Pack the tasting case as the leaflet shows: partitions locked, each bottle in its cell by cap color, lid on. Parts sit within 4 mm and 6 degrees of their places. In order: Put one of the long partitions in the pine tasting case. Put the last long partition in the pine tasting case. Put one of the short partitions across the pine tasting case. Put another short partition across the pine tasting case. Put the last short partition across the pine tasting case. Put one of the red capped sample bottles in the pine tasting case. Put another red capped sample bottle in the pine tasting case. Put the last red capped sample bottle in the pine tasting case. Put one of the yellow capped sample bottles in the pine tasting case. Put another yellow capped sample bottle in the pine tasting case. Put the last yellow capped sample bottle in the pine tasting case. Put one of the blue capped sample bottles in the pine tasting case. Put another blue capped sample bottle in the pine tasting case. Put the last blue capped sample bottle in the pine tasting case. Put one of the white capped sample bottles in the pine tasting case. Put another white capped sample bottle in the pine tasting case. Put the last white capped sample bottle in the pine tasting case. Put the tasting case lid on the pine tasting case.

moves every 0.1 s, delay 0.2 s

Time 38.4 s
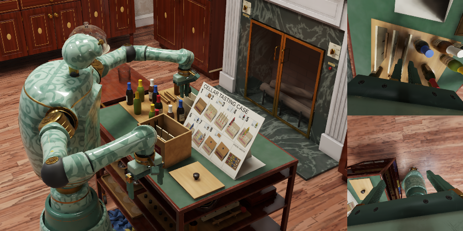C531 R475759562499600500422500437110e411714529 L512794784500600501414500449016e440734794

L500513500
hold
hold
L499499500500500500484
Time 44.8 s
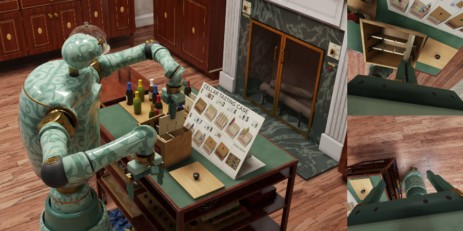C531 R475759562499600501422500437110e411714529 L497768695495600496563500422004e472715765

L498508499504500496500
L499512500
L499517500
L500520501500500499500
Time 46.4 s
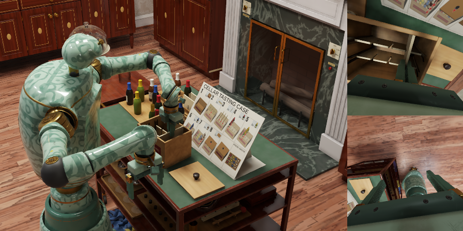C531 R475759562499600500422500437110e411714529 L496792694501600501562500422004e473728763

L500517500
L500516500e499514499
L500513501
L500511501
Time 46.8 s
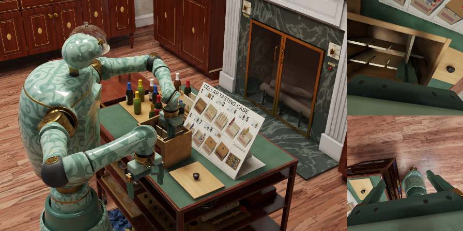C531 R475759562499600500422500437110e411714529 L495798694501600501562500422004e473733763

L500509501
L500505501
hold
hold
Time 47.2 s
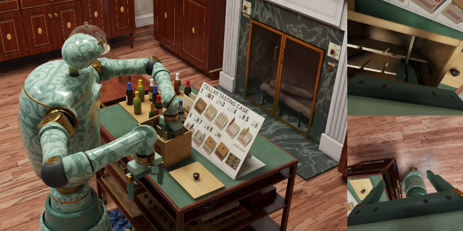C531 R475759562499600500422500437110e411714529 L495802694501600500562499422004e473735763

L500500500
hold
hold
hold
hold
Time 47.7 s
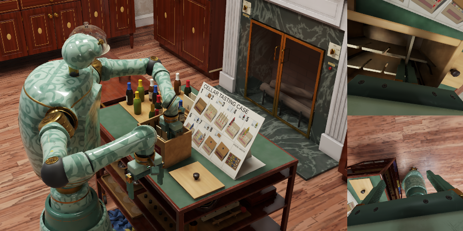C531 R475759562499600500422500437110e411714529 L495802694501600500562500422004e473735762

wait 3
L500500500500500500512
hold
hold
L499499500
L499497500
L499489501
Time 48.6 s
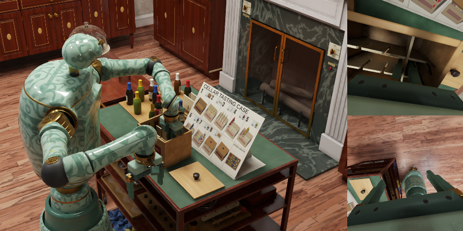C531 R475759562499600500422500437110e411714529 L496802694501600500562500422016e473735762

L499478501
L500463500
L500453501500501500500
L500450508500503500500
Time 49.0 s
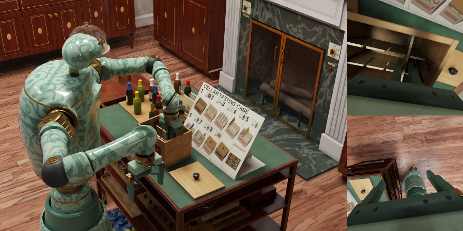C531 R475759562499600500422500437110e411714529 L495796694501600500562500422016e473730763

L502456518500506501500
L504474529500511501500
L505491537500516500500
L505499538500519500500
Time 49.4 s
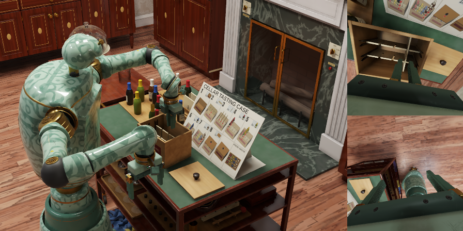C531 R475759562499600501422500437110e411714529 L496777699501600500557499418016e469720769

L505499536500520501500
L505499533501520501500
L504500531501519500500
L504500531500519500500
